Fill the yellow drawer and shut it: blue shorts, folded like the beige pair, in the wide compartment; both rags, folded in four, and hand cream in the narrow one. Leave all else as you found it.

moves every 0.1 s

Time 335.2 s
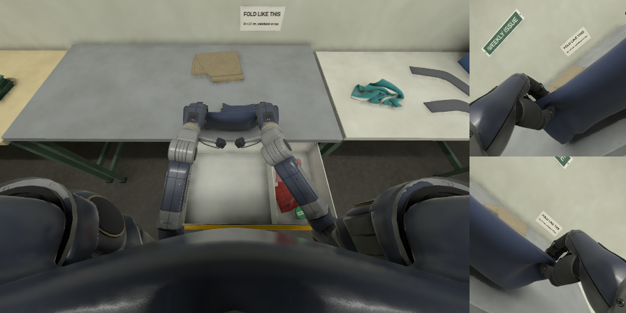C564 R528622354500581559493441581003t517543622i520561626m504560626r487555621l473556609e575627245 L474622354501581559492558419003t517457621i521438625m504439625r487445622l472443609e457628233 E500564

R501511477501500500500 L501509478501500500500
R500511477 L500509479501500500500
R500510479e527488500 L499510479502500500500
R499511480501500500500e528486505 L499511480
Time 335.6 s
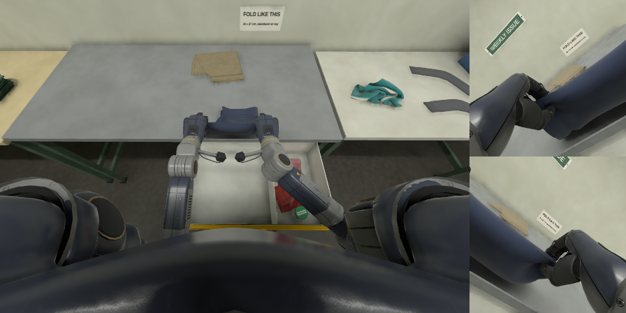C564 R528627345500580560493440580003t517543622i520561626m504560626r487555621l473556609e589621245 L474627345501580560492560420003t517457621i521438625m504439625r487445622l472443609e466622219 E500564

R499512480e527485508 L499512481
R500512481501500500500e523486510 L499512481501500500500
R500512482e520486511 L499513481
R500513482501500500500e516487511 L499514482501500500500
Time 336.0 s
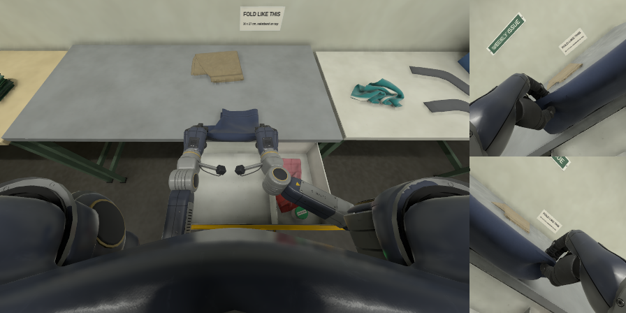C564 R528633336500579561493439579002t517543622i520561626m504560626r487555621l473556609e600615248 L474633337501579561492561421003t517457621i521438625m504439625r487445622l472443609e467617209 E500564

R500514482e512490507 L499514483501500500500
R500516483501500499500e509493507 L500515483501500500500m500508497
R499516484e510489522 L500514484
R499514486e511482544 L499513486501499500500
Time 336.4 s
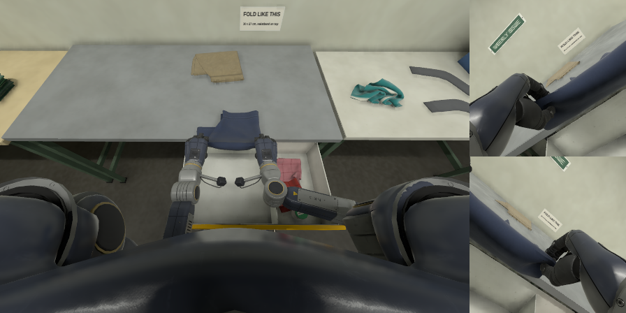C564 R528640330500578563493438578002t517543622i520561626m504560626r487555621l473556609e605610254 L474639330501578563492562422003t517457621i521438625m504439625r487445622l472443609e466612202 E500564

R500511489e507479552 L499511490
R500507494501501500500e500482546 L500508493
R500502497e497490527 L499504496
hold
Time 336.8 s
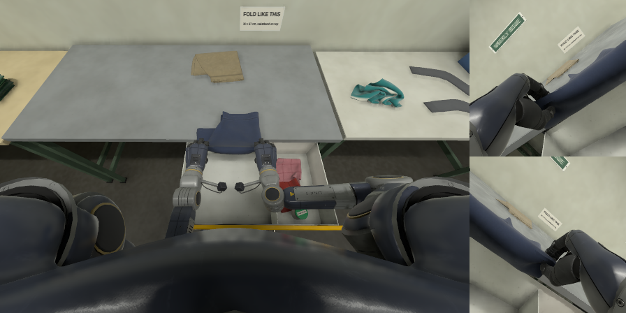C564 R528642327501577563494437577002t517543622i520561626m504560626r487555621l473556609e606603272 L474643327500578563493563422003t517457621i521438625m504439625r487445622l472443609e466609198 E500564

hold
hold
hold
hold
hold
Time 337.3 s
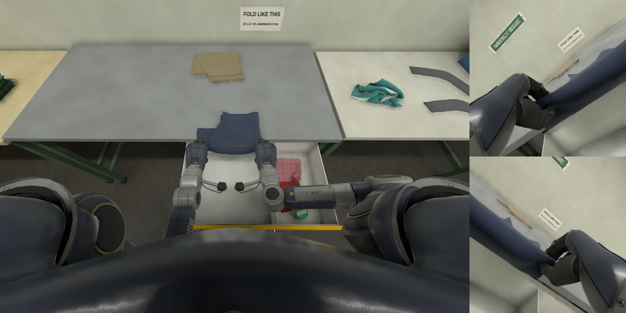C564 R528642327501578563494437577002t517543622i520561626m504560626r487555621l473556609e606603272 L474642328500578563493563422003t517457621i521438625m504439625r487445622l472443609e466610199 E500564

R499503498498500500500 L499503498499500500500
R498508497497500500500 L498508497498501500500
R498513496495500500500 L498513497495501500500
R498516496494500500500 L498516497494500500500
